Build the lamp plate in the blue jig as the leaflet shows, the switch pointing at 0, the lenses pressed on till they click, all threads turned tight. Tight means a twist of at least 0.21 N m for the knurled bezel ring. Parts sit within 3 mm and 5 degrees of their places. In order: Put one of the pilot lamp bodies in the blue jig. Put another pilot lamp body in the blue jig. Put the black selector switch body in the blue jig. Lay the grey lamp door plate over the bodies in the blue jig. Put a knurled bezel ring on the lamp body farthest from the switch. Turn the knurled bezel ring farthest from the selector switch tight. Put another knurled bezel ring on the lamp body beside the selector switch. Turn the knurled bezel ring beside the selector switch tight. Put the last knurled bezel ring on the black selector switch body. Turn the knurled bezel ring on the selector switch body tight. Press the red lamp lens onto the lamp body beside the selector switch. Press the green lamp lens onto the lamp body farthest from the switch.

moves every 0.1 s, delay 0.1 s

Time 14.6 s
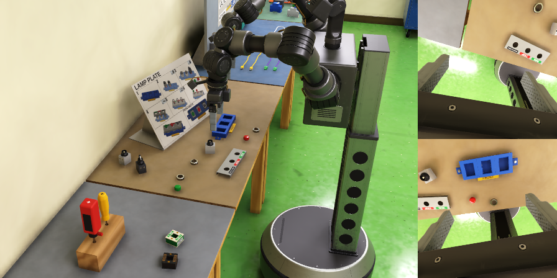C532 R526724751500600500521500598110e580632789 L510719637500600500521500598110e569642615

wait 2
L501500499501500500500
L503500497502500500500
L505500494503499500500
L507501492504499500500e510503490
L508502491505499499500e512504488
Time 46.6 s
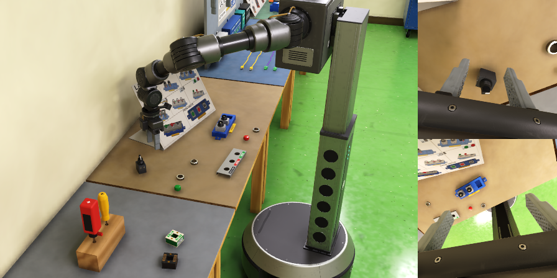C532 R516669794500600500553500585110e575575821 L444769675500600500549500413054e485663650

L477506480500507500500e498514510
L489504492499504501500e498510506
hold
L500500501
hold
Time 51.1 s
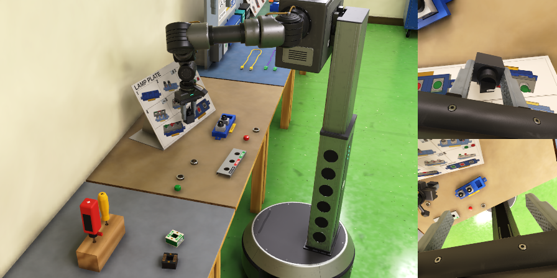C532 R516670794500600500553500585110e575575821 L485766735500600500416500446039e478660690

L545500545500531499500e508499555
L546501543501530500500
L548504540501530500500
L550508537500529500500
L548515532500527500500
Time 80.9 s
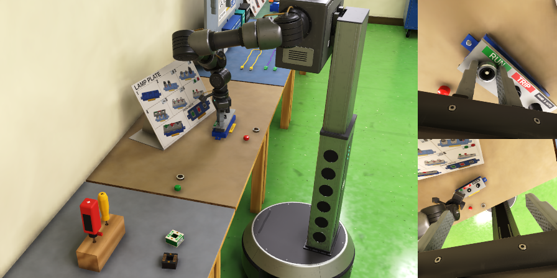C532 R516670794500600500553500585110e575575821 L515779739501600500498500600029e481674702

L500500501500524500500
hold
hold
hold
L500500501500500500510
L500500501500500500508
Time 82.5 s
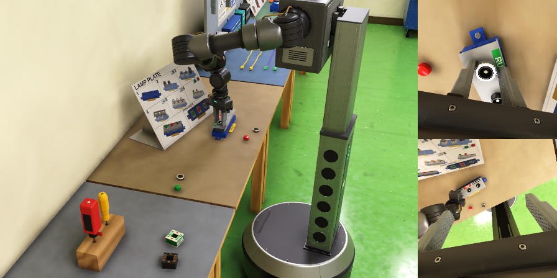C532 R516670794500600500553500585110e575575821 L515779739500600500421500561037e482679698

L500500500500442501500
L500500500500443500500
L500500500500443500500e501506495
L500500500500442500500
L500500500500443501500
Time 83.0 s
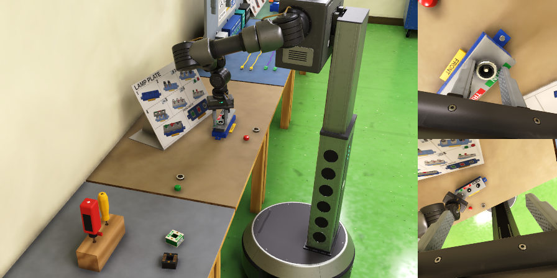C532 R516670794500600500553500585110e575575821 L515779739501600500407500464037e483683695

L500500500500442501500
L501499500500442501500
L500500500500442500500e500500500
L500500500500443500500e498493504
L500500500500443500500
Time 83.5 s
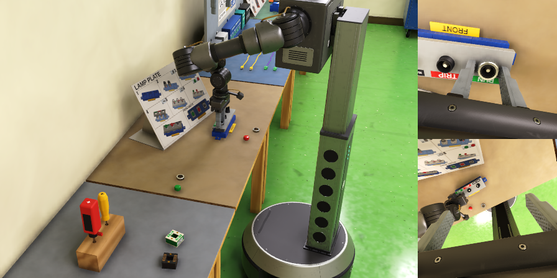C532 R516670794500600500553500585110e575575821 L515779739500600500482500402037e483685694

L500499500499443500500
L500500500499442500500e501502500
L500500500500442501500e499496504
L500500500500443501500
L501499500500442500500
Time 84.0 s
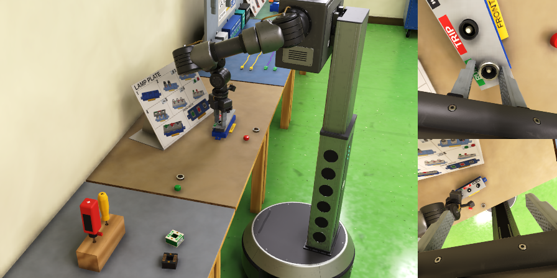C532 R516670794500600500553500585110e575575821 L515779739500600500574500433037e484686694

L500499500500443500500e500498501
L500500500500443500500e499494504
L500500500500443501500
L501500500500442500500
L500500500500442500500e502507496
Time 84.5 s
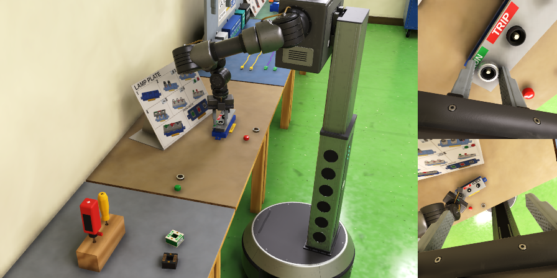C532 R516670794500600500553500585110e575575821 L515779739500600500596500528037e484686693

L500500500500454500463
L501500500500476500500
L501499500500493500500
hold
hold
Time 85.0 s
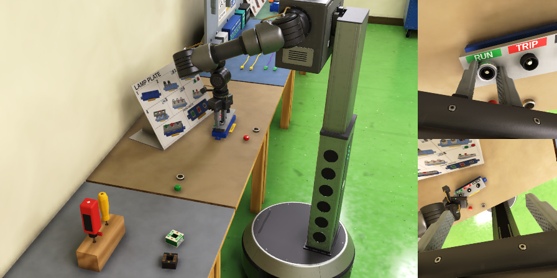C532 R516670794500600500553500585110e575575821 L515779739500600500569500572029e484688693

hold
L500500500500512500500
L500500500500534500500
L500499500500551500500
L500500500500557500500e497490506
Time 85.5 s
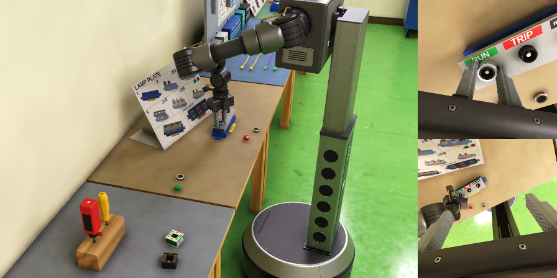C532 R516669794500600500553500585110e575575821 L516779739500600500592500539029e484687693

L499500500500557500500
L499500500500558500500
L499500500500558500500
L499500500500558500500e498491506
L498500500500557500500
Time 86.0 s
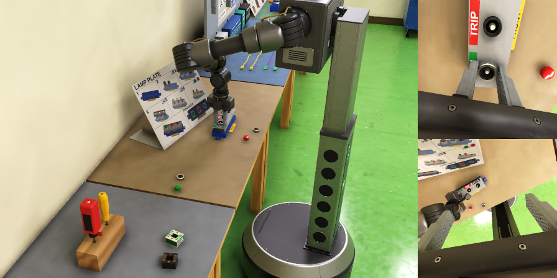C532 R516669794500600500553500585110e575575821 L516779739501600500582499442029e483683696

L498500500500557500500
L498500500500558501500e498491507
L498500501501558501500
L498500501501558500500
L498500501500557500500e499491508
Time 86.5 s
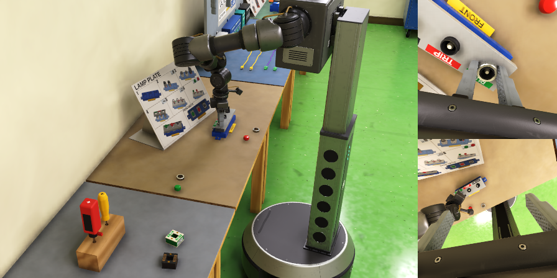C532 R517669794500600500553500585110e575575821 L516779739501600500493500400029e482678699

L498500501500557501500
L498500501501557501500
L498500501501558500500e499489507
L498500501500557500500e500497503
L498500501500558500500
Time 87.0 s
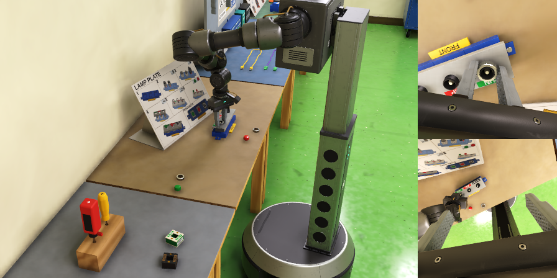C532 R516669794500600500553500585110e575575821 L516779739501600499412500453029e482674702

L498500501501558500500
L499500501501558500500e500501499
L499500501501557501500
L499500501501558500500
L499500502500557500500e499499500
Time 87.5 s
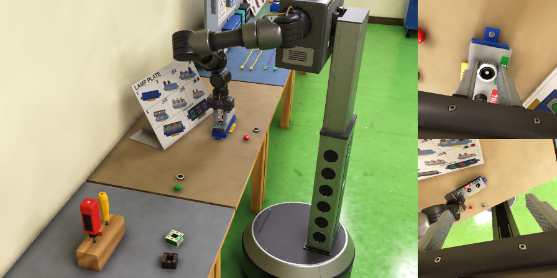C532 R516669794500600500553500585110e575575821 L516779739501600500413501550029e481674702

L499500502500558500500e500504497
L499500501501558500500
L499500501501557500500
L499500501501557500500
L500500501500546500500
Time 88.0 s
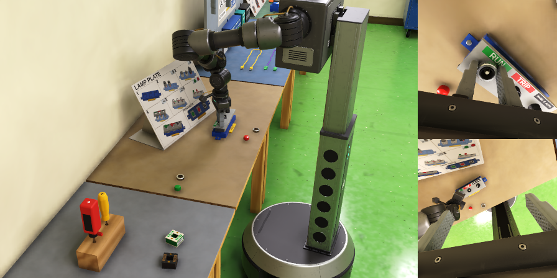C532 R516669794500600500553500585110e575575821 L515780739501600500498500600029e481673703

L500500501500524500500
hold
hold
hold
L500499501500500501510
L500499501500500501508
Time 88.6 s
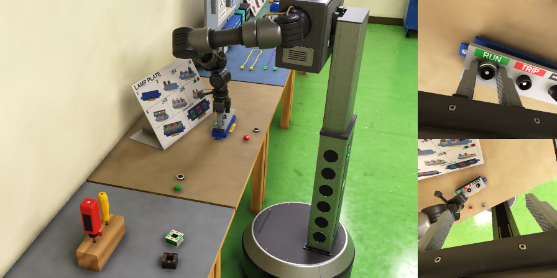C532 R516669794500600500553500585110e575575821 L515780739501600499519500598029e482672704

hold
hold
L500500499
hold
L500500499500487500500
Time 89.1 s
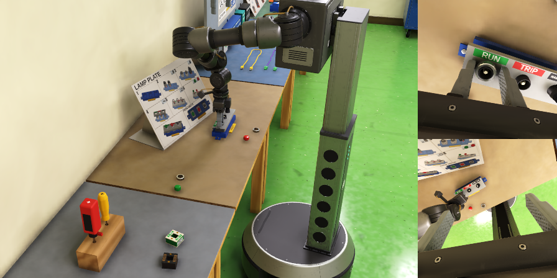C532 R516670794500600500553500585110e575575821 L515779740500600499519501598037e482672704

L500500500500466500500
L500500500500449500500
L500500500500443500500e500507493
L500500500500442501500
L501500500500441501500
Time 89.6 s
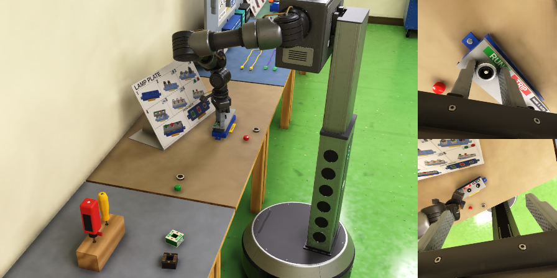C532 R516670794500600500553500585110e575575821 L515779739501600499450501587037e482676701

L501500500500442501500
L500500500500442500500
L500500500500442500500e501507494
L500500500500442501500
L500500500500442501500
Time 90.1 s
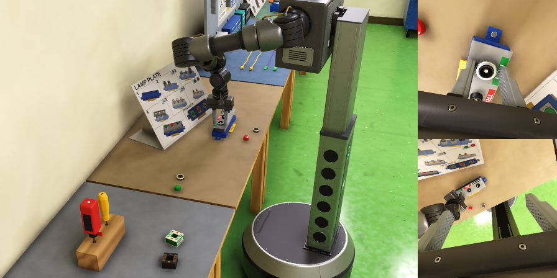C532 R516669794500600500553500585110e575575821 L515779739501600500400501502037e482680698

L501500500500442501500
L500500500500442501500
L501500500500442500500e502507496
L500500500500442500500
L500499500500442500500
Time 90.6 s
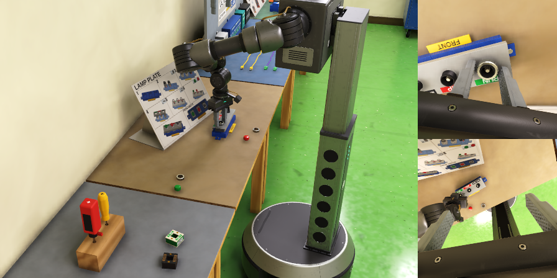C532 R516669794500600500553500585110e575575821 L515779739500600500447500415037e483685695

L500500500500454501463
L500500500500476501500
hold
hold
hold
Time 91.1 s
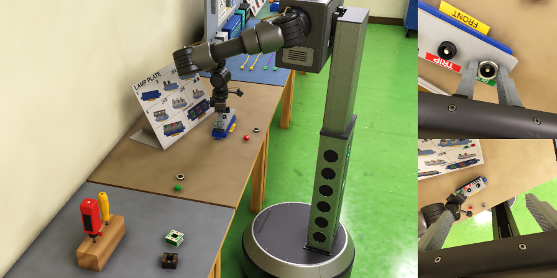C532 R516670794500600500553500585110e575575821 L515779739500600500496500400029e484687693

hold
L500500501500513499500
L500500501500535499500e498492505
L500500500500552500500
L500500500500557500500
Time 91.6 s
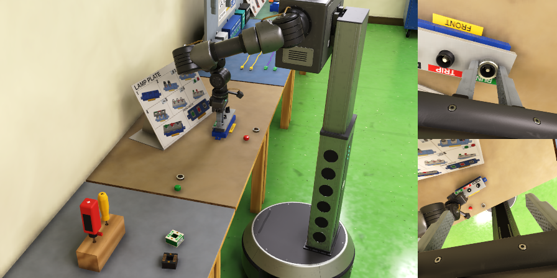C532 R516670794500600500553500585110e575575821 L515779739500600500456500410029e483684695

L500500500500558500500
L500500500500559500500
L500500500500559500500
L499500500500559500500e498490507
L499500500500559500500
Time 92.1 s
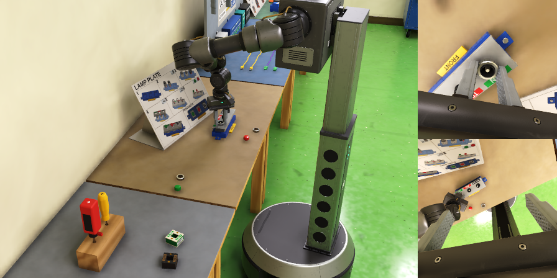C532 R516669794500600500553500585110e575575821 L516779740501600500400501492029e482681697

L499500500500559500500
L498500500500559500500
L498500500500559500500e499489509
L498500500500547501500
L498500501500526501500
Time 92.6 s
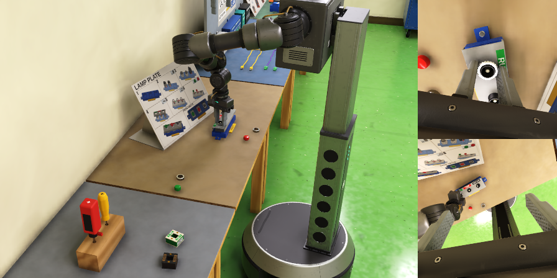C532 R517669794500600500553500585110e575575821 L516779739500600499438501578029e482676701

hold
hold
L499500501501501500500
hold
hold
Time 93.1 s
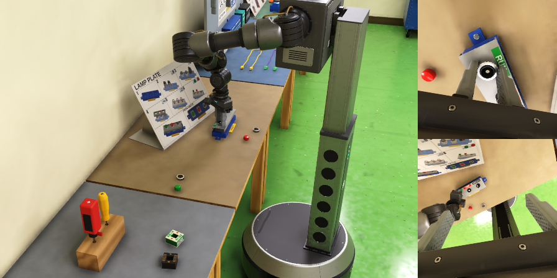C532 R516669794500600500553500585110e575575821 L516779739501600499443501582029e482676701

L499500501500511501500
L499500501500522501500
L499500501501528500500
L499500501501527500500
L499500501500517500500
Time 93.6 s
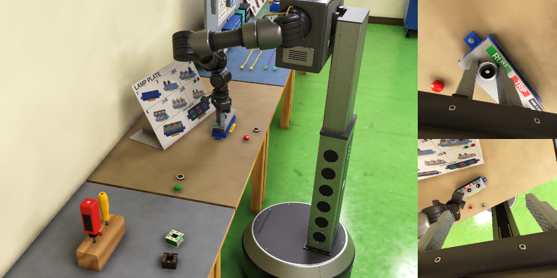C532 R516669794500600500553500585110e575575821 L515779739500600500473500596029e482675702

L500500502500507500500
hold
hold
L500500502500501500511
hold
hold
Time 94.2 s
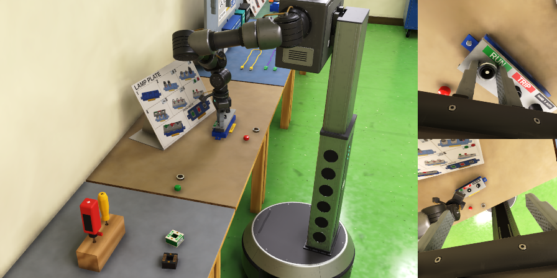C532 R516669794500600500553500585110e575575821 L515780739500600499479501598029e482674703

hold
L500498499501499500500
L499489497501498500500
L497480493500495500504
L488479477500484500500
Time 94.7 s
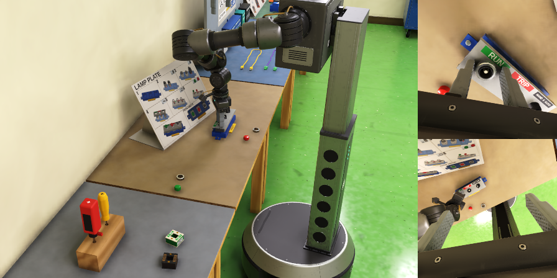C532 R516670794500600500553500585110e575575821 L515777739500600500478500598044e481671701

L479484459500472500500
L473490445500463500500
L471494440500460500500e502497420
L471498439500459500500
L471499440499459500500
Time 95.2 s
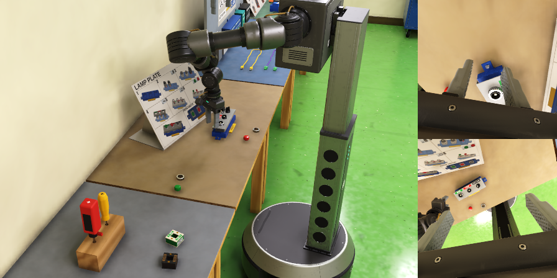C532 R516670794500600500553500585110e575575821 L504770715500600500430500571044e481667666

L471499441499459500500
L471499441500459500500
L471500441500459501500
L470502440500458501500
L470505440499459500500e526495458
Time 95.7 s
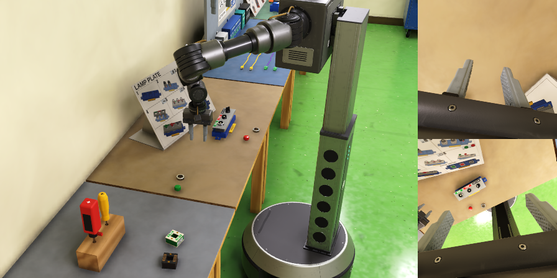C532 R516670794500600500553500585110e575575821 L489770685500600500400500506044e494664633

L471509441499460500500e524496465
L472517446500463501500e518502477
L477525453500467501500
L484528468499478500500
L492527483499489500500
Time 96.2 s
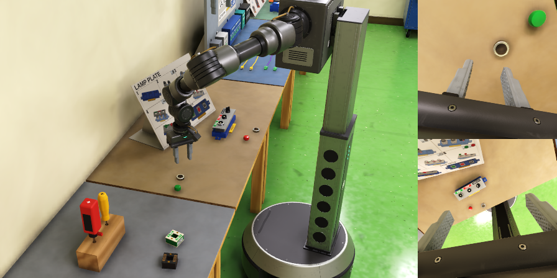C532 R516669794500600500553500585110e575575821 L476779657500600500417500444044e502666623

L497517496500497501500
hold
hold
hold
hold
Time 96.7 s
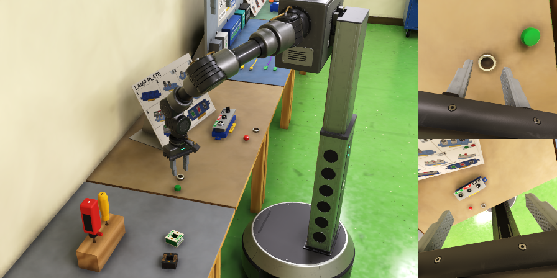C532 R516670794500600500553500585110e575575821 L475784655500600500421500439044e501668624

L500508500
L500517500
L500518500
L500513500
L501507500
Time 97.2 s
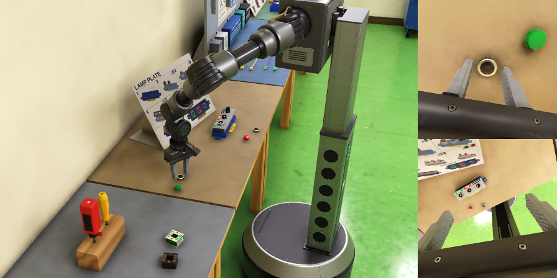C532 R516670794500600500553500585110e575575821 L475790655500600500420500439044e500672626

hold
hold
L500500500500500500460
L500500500500500500460
L500500500500500500460
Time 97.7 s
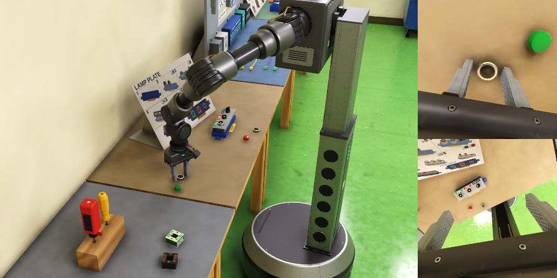C532 R516670794500600500553500585110e575575821 L475791655500600500420500439034e500672627

hold
hold
hold
L501489501500499500500
L502476504500497500500
L505463513500489500500
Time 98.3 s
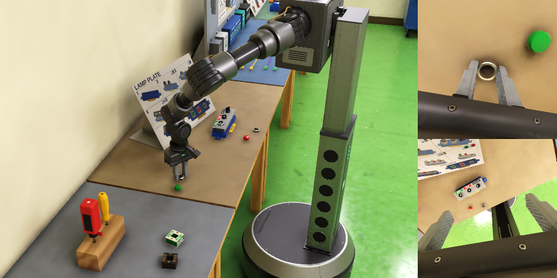C532 R516670794500600500553500585110e575575821 L475789655500600500421500439029e501670625

L510457524500479500500
L516462537500467500500
L520471547499457499500e487492514
L522483554499451499500e478498528
L522491557500449500500
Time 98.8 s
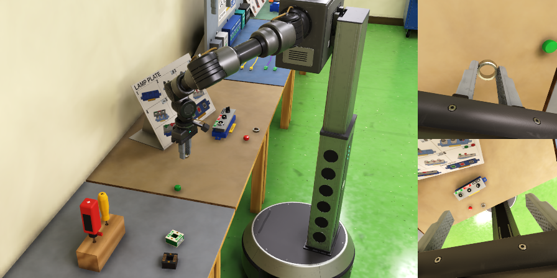C532 R517669794500600500553500585110e575575821 L482771671500600500462500407029e498665628

L524496559500448500500
L525499558500448500500
L525500557500448500500
L525500557500447500500e479514556
L524499558500447500500e481511561
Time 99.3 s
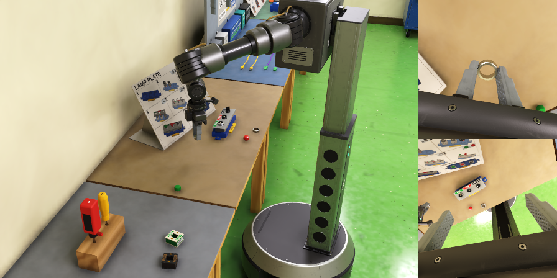C532 R516670794500600500553500585110e575575821 L493770701500600500550500413029e486671651

L524500557500448500500
L525500558500447500500
L525500558500447500500e493506569
L524500557500447500500e498502571
L524501557500447500500e502496572
